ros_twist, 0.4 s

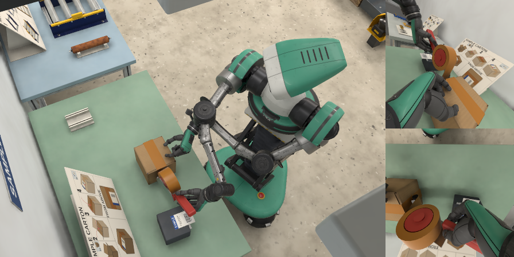R 623 -54 166, 55 -80 -23, -7 23 -97, 16, tips 15 29 125, 18 61 126, 4 59 125, -13 58 120, -27 59 109. L 498 -251 136, 68 -55 -48, -63 -78 0, 23, tips 15 -20 124, 15 -73 125, 6 -43 74, -9 -41 66, -21 -39 60. Base. Camera 1021 292 1577, -41 -32 -86, -67 74 5

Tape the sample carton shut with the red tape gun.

right_twist: {linear: {x: -0.010, y: -0.025, z: 0.118}, angular: {x: 0.67, y: -0.23, z: 0.00}}
right_gripper: {position: 0.001}
right_thumb: {thumb_x: 0.000, thumb_y: 0.000, thumb_z: 0.000}
right_index: {index_x: 0.000, index_y: 0.000, index_z: 0.000}
right_middle: {middle_x: 0.000, middle_y: 0.000, middle_z: 0.000}
right_ring: {ring_x: 0.000, ring_y: 0.000, ring_z: 0.000}
right_little: {little_x: 0.000, little_y: 0.000, little_z: 0.000}
left_twist: {linear: {x: 0.000, y: 0.000, z: 0.000}, angular: {x: 0.00, y: 0.00, z: 0.00}}
left_gripper: {position: 0.022}
left_thumb: {thumb_x: 0.000, thumb_y: -0.002, thumb_z: 0.002}
left_index: {index_x: 0.000, index_y: 0.000, index_z: 0.000}
left_middle: {middle_x: 0.000, middle_y: 0.000, middle_z: 0.000}
left_ring: {ring_x: 0.000, ring_y: 0.000, ring_z: 0.000}
left_little: {little_x: 0.000, little_y: 0.000, little_z: 0.000}
cmd_vel: {linear: {x: 0.000, y: 0.000}, angular: {z: -0.003}}
